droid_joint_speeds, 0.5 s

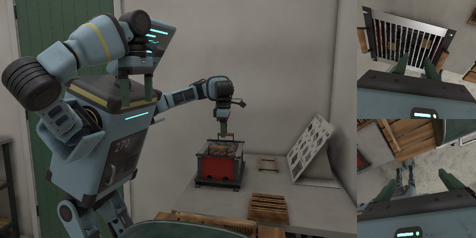R joints 158 54 -88 110 -47 115 -113, 325 -266 442, 0 0 -100, 0 -100 0, 110. L joints 132 56 -97 115 101 -102 66, 425 295 232, -2 15 -99, 13 -98 -15, 41. Torso joints 451. Base. Camera 772 -968 532, -41 90 -18, 91 41 -2

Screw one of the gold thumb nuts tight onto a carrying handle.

[0.01, 0.00, 0.00, 0.00, 0.00, 0.00, 0.00, 0.00, 0.04, 0.49, -0.01, -0.26, -0.13, -0.05, -0.74, 0.62, -0.001, 0.000, 0.000, 0.000]
